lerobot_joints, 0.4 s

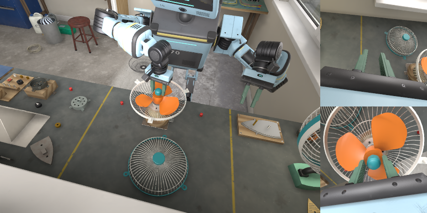R joints 148 18 -104 92 -65 85 81, 504 -51 210, 0 0 -100, -21 -98 0, 44. L joints 93 51 -22 117 -117 100 28, 564 316 296, 69 -15 -71, -21 -98 0, 30. Torso joints 344. Base. Camera 1091 65 797, -64 -11 -76, -22 97 4
{"right_j1.pos": 147.7, "right_j2.pos": 18.4, "right_j3.pos": -103.7, "right_j4.pos": 91.8, "right_j5.pos": -65.3, "right_j6.pos": 84.6, "right_j7.pos": 81.5, "right_grip.pos": 40, "left_j1.pos": 92.6, "left_j2.pos": 50.5, "left_j3.pos": -21.7, "left_j4.pos": 116.9, "left_j5.pos": -117.4, "left_j6.pos": 100.5, "left_j7.pos": 28.4, "left_grip.pos": 27, "t1.pos": 344.2, "forward.pos": 0.0, "left.pos": 0.0, "turn_left.pos": 0.0}

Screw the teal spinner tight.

{"right_j1.pos": 143.4, "right_j2.pos": 19.1, "right_j3.pos": -97.9, "right_j4.pos": 91.4, "right_j5.pos": -69.1, "right_j6.pos": 89.0, "right_j7.pos": 32.0, "right_grip.pos": 40, "left_j1.pos": 92.7, "left_j2.pos": 50.5, "left_j3.pos": -21.8, "left_j4.pos": 116.9, "left_j5.pos": -117.4, "left_j6.pos": 100.5, "left_j7.pos": 28.4, "left_grip.pos": 27, "t1.pos": 343.7, "forward.pos": 0.0, "left.pos": 0.0, "turn_left.pos": 0.0}
